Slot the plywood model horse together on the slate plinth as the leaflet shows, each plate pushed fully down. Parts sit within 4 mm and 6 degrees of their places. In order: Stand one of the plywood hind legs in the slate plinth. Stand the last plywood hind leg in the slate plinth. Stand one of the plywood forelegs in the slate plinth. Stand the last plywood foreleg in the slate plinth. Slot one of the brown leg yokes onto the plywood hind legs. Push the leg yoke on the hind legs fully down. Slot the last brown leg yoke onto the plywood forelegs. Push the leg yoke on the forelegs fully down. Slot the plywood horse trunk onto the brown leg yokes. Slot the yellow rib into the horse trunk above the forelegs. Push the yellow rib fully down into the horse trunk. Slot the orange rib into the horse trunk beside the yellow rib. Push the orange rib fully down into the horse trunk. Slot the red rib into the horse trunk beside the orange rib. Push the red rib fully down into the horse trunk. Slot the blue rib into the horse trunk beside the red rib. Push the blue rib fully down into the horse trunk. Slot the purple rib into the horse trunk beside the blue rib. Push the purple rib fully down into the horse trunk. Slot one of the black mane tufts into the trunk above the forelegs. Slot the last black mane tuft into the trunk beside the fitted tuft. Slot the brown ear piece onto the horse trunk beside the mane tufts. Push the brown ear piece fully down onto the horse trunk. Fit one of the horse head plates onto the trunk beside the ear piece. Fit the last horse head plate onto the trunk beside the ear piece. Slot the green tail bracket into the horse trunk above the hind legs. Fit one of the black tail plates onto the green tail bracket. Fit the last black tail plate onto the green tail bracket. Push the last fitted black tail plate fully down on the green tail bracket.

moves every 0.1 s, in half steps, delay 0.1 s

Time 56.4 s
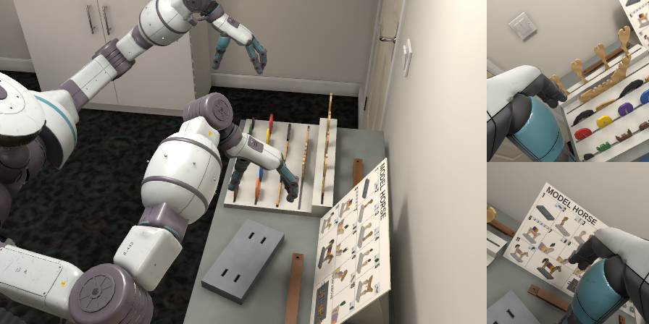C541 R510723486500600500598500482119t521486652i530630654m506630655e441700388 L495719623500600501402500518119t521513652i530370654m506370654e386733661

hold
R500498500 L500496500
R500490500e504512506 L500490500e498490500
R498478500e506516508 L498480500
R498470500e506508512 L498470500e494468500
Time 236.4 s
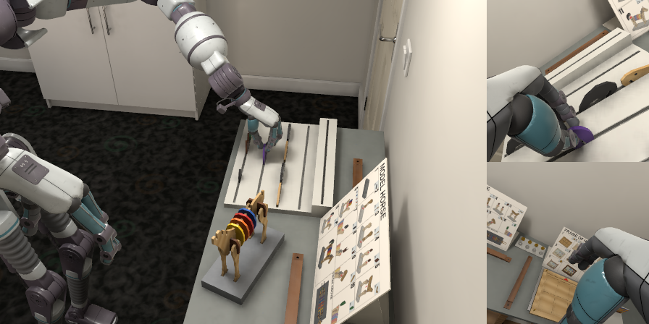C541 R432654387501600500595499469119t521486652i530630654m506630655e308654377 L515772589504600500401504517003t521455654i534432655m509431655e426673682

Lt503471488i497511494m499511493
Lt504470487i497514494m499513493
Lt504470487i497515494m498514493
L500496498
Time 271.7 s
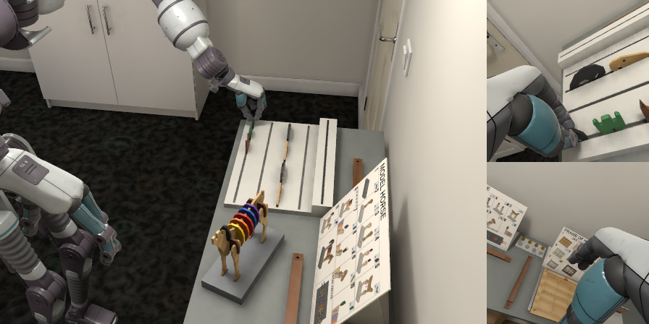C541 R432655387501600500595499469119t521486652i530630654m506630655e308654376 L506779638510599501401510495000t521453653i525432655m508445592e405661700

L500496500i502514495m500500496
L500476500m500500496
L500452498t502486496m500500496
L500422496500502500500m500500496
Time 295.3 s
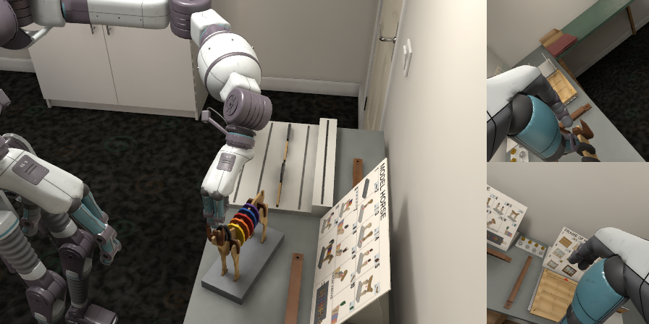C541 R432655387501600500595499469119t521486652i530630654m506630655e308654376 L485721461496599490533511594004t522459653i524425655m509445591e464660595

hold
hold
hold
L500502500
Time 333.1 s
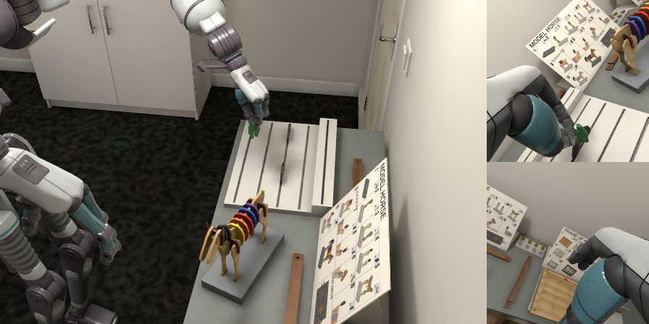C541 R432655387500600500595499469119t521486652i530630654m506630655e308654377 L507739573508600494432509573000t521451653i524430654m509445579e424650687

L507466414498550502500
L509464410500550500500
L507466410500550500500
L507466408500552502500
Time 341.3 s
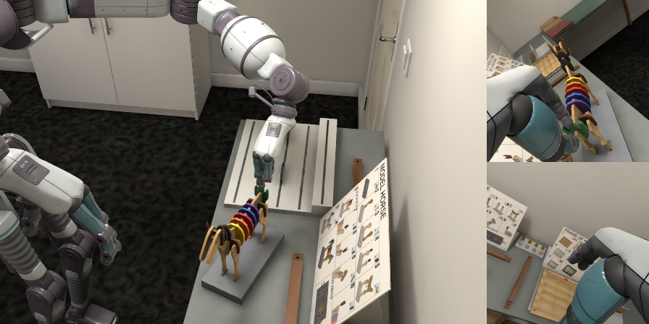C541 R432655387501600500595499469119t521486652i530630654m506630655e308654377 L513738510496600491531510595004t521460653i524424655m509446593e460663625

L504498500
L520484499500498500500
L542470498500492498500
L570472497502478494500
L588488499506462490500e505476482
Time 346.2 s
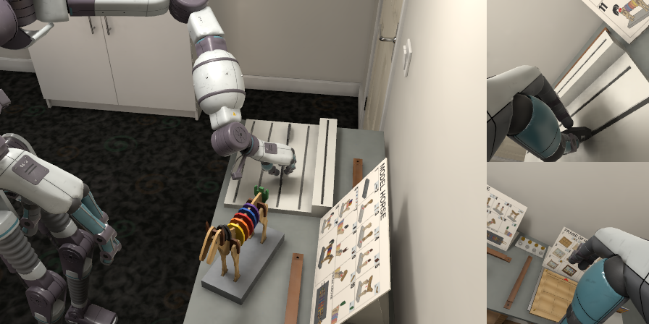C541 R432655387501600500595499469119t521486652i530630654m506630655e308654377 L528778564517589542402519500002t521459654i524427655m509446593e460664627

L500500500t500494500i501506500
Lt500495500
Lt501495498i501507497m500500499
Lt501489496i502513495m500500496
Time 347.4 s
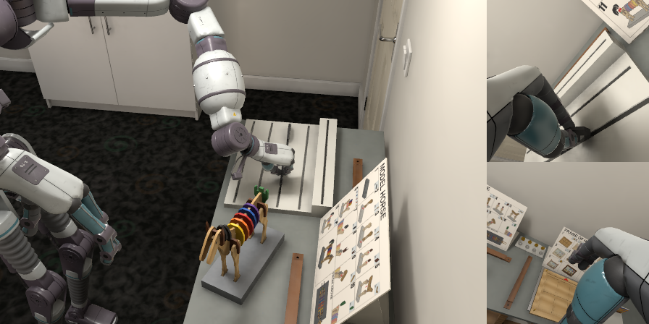C541 R432655387501600500595499469119t521486652i530630654m506630655e308654377 L528778564517589542402519500000t521453653i525433655m509446584e460664627

L500498500t503484495m500500497
Lm500499498
L500488500
L500470500
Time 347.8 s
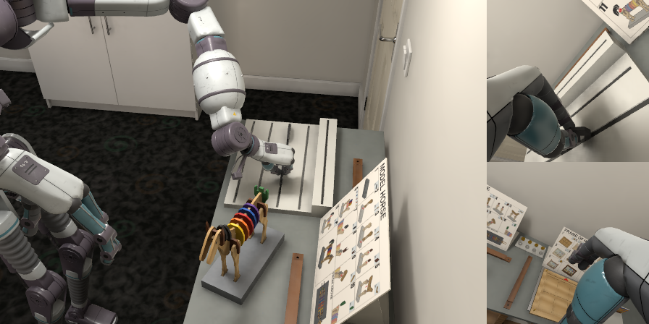C541 R432655387501600500595499469119t521486652i530630654m506630655e308654377 L528778564517589542402519500000t521454653i525433655m509445580e460664627

L500442496496502502500e499464520
L497420486490504504500e495450532
L493404470480508507500e490442544
L488396450470512511500e484446553
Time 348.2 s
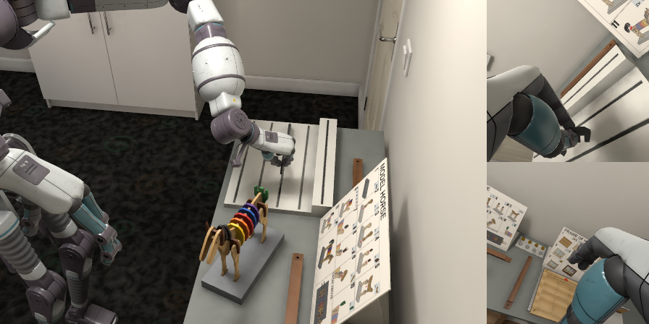C541 R432655387501600500595499469119t521486652i530630654m506630655e308654376 L528765562517591538402518501000t521454653i525433655m509445580e459658631

L484398439462514513500e482452555
L483406431461516515500e480462551
L483416429459516516500e482474545
L487418428457516516500e481480541
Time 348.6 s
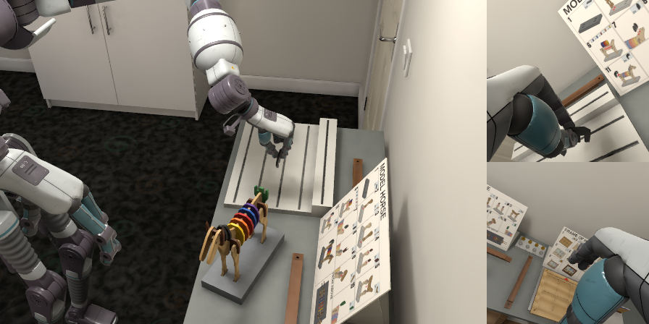C541 R432655387501600500595499469119t521486652i530630654m506630655e308654376 L524746548511599513401510508000t521454653i525433655m509445580e456648642

L483426427457516516500e485488535
L485426422457516516500e487492526
L483426417457516516500e493494514
L483428409457516516500e498496502
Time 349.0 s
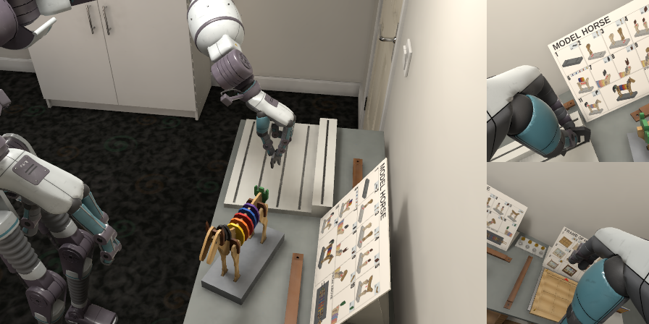C541 R432655387501600500595499469119t521486652i530630654m506630655e308654376 L521731531500599484402503517000t521454653i525433655m509445580e453645648

L481454407462514513500e508508488
L483488413470510509500e513520474
L486524434482506507500
L495540466
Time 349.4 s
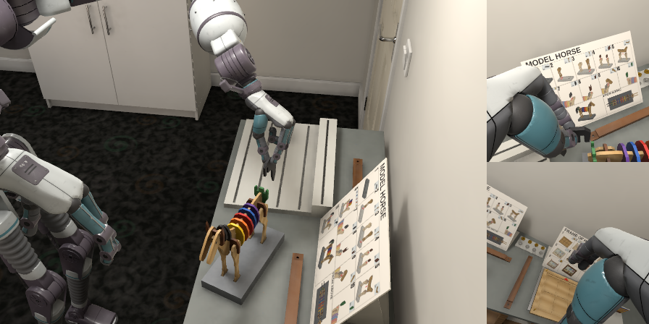C541 R432655387500600500595499469119t521486652i530630654m506630655e308654377 L516723513490592462403500525000t521454653i525433655m509445580e454645645

L500538490
L500520502498500500500
hold
hold
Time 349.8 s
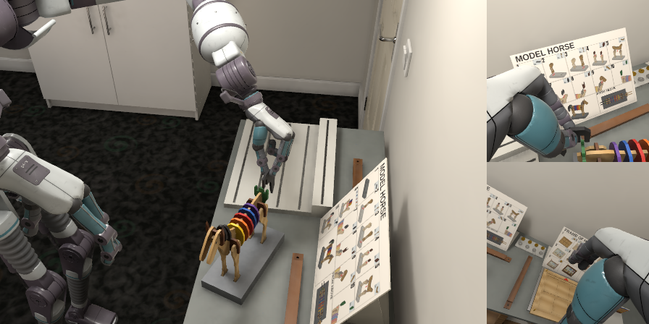C541 R432655387501600500595499469119t521486652i530630654m506630655e308654376 L516729510489591461403500526000t521454653i525433655m509445580e456650643

hold
hold
hold
L502502500
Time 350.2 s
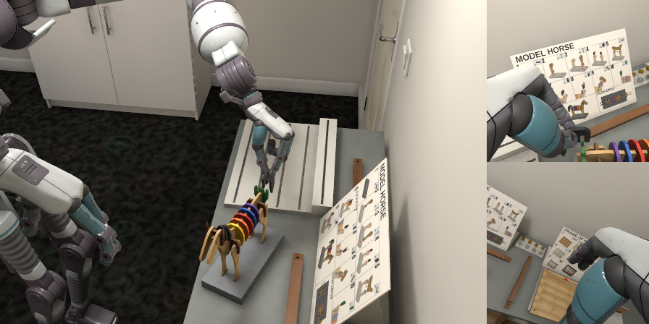C541 R432655387501600500595499469119t521486652i530630654m506630655e308654377 L516729510489591460403500526000t521454653i525433655m509445580e455650643

hold
hold
hold
L498502500
L496506500498498500500
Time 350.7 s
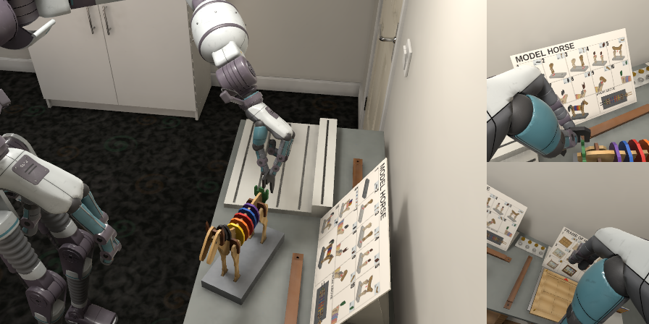C541 R432655387501600500595499469119t521486652i530630654m506630655e308654377 L516729510489591460403500526000t521454653i525433655m509445580e455650643

L496510502
L496512502
L498512502
L500514500
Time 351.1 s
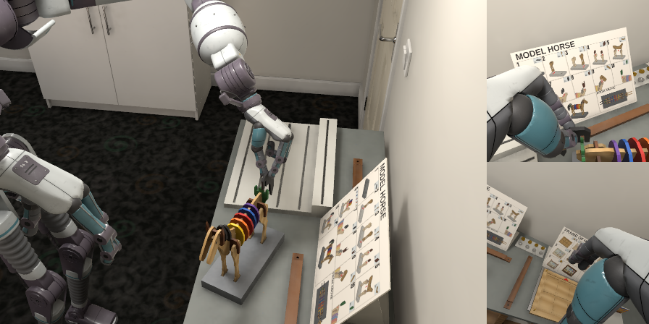C541 R432655387501600500595499469119t521486652i530630654m506630655e308654377 L515731510490591459403500525000t521454653i525433655m509445580e455651643

L500514500t504483494m500499499
L500512500
L500512500
L500512500
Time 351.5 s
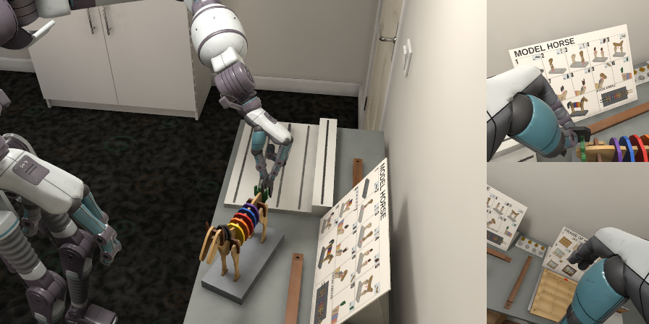C541 R432655387501600500595499469119t521486652i530630654m506630655e308654377 L515734510490591460403500525000t521453653i525433655m509444579e455653643

L500512500
L500512500
L500514500e502502496
L500514500
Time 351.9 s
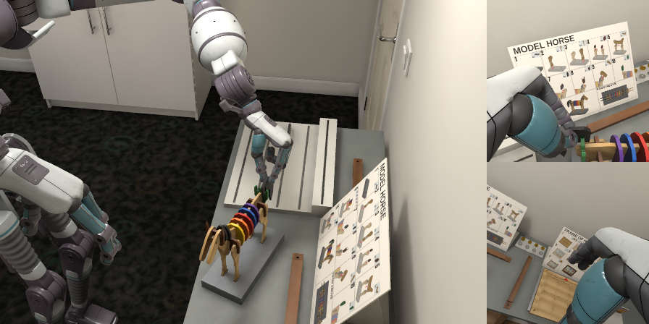C541 R432655387501600500595499469119t521486652i530630654m506630655e308654377 L515736510490591460403500525000t521453653i525433655m509444579e455655643

L502510500
L500510500
L500512500
L500512500
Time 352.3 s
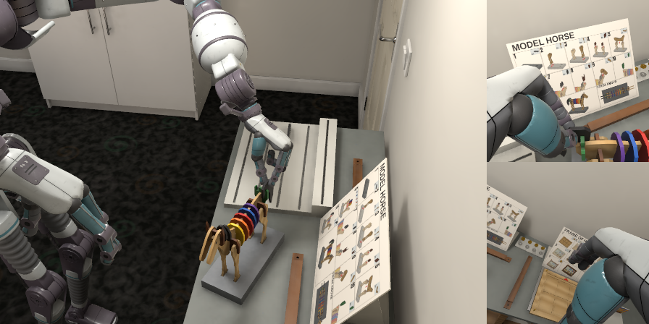C541 R432655387501600500595499469119t521486652i530630654m506630655e308654377 L515739510489591460403500525000t521453653i525433655m509444579e456655642

L500512500500500498500
L500510498
L500510500
L500506500
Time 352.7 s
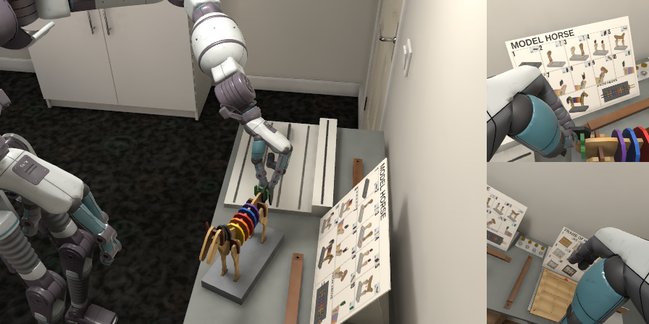C541 R432655387501600500595499469119t521486652i530630654m506630655e308654377 L515741510490591460403501525000t521453653i525433655m509444579e456657642

L500504500
L500504500
L500504500
hold
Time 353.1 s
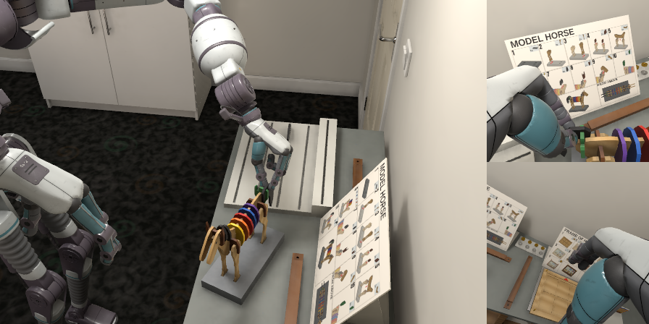C541 R432655387501600500595499469119t521486652i530630654m506630655e308654377 L515742510490591459403501525000t521453653i525433655m509444579e456658642

hold
hold
L500502500t503489497i502512496
Lt501497499i501504499
Lt500501500i500499500
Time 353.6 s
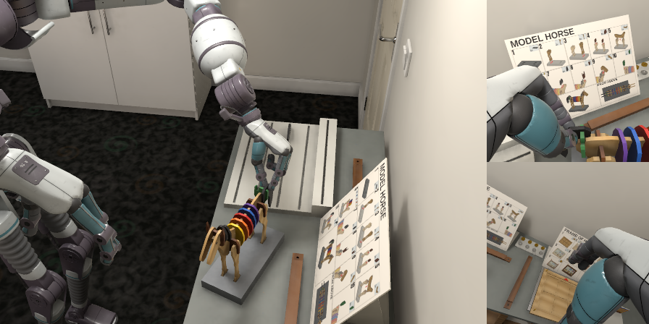C541 R432655387501600500595499469119t521486652i530630654m506630655e308654377 L515742510490591459403501525000t522453653i525433655m509444579e456658642

hold
Lt500501500
Li500499500
Lt500503500i499497500
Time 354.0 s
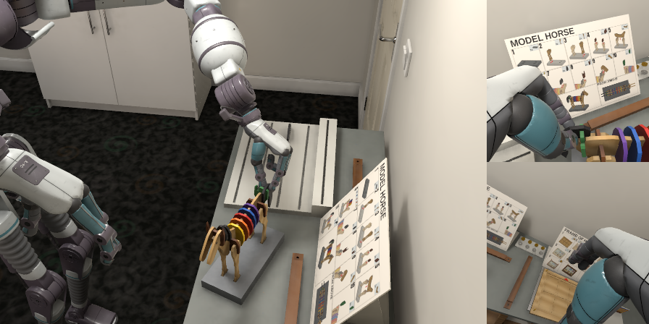C541 R432655387501600500595499469119t521486652i530630654m506630655e308654377 L515742510490591460403501525000t521456653i525431656m509444579e456658642

Lt500507500i499491499m500501505
Lt500506500i499493499m500500507
Lt500502500i499496500m500503507
L500496500t500499500m500501507
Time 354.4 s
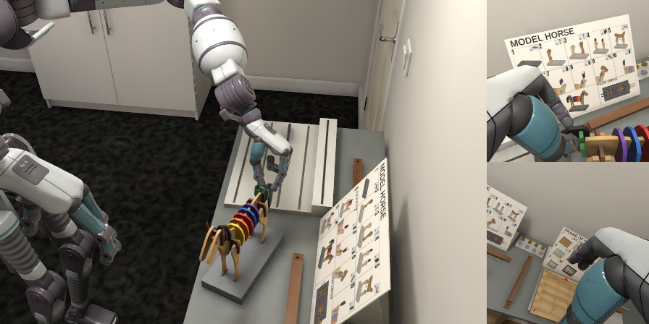C541 R432655387501600500595499469119t521486652i530630654m506630655e308654377 L515742510490591460403501525006t521461653i524425655m509445583e456658642

L500480500t500498500m499499504
L500464502m499499504e500474506
L500454510m500500503
L499458524502500500500m500500502
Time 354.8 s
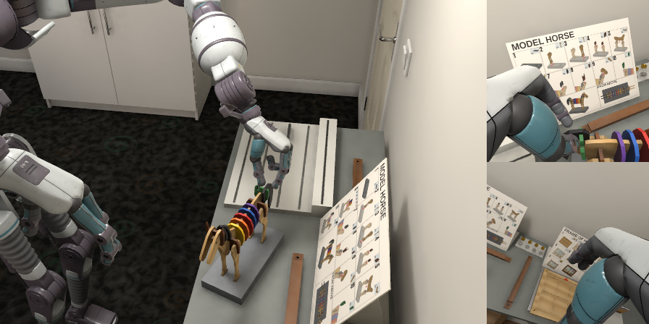C541 R432655387501600500595499469119t521486652i530630654m506630655e308654376 L515738510490591459403501525005t521460653i524424655m508445590e455656643

L496470560506498498500m500500502
L493486594512496498500e468474563
L486502619520492495500e463478573
L483506623524490493500e461480570
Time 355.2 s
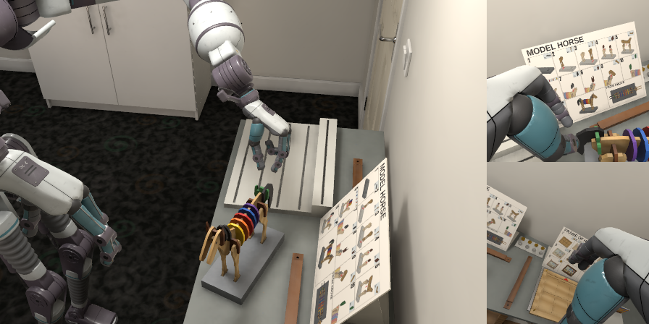C541 R432655387501600500595499469119t521486652i530630654m506630655e308654376 L515733521492593463403501523005t521460653i524424655m508445593e452651651

L481518625528490491500e460488566
L485518623532490491500e462488557
L488522621534488491500e466492549
L491526622536488491500e468496543
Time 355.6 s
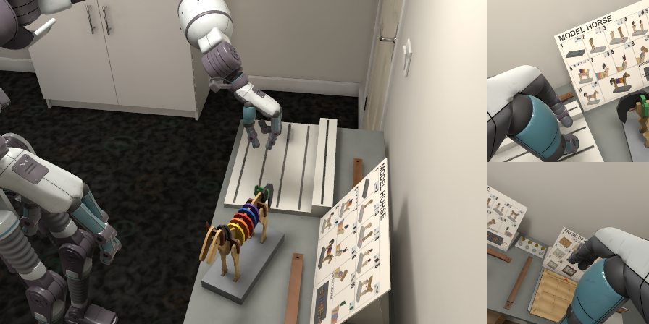C541 R432654387501600500595499469119t521486652i530630654m506630655e308654377 L512735547501598480402504517005t521460653i524424655m508445593e443648665

L499528622536488489500e471496537
L504528622536488489500e475498531
L514532620536486489500e481504525
L524532617536486491500e485506519
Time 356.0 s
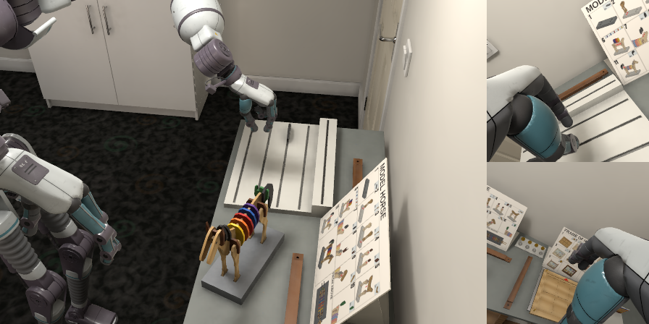C541 R432655387501600500595499469119t521486652i530630654m506630655e308654376 L511740573509600503401509510005t521460653i524424655m508445593e437647674

L538536615534488491500e492508508
L550542608532488491500e500510500
L564548600530490491500e512514488
L575550587528490491500e521516475
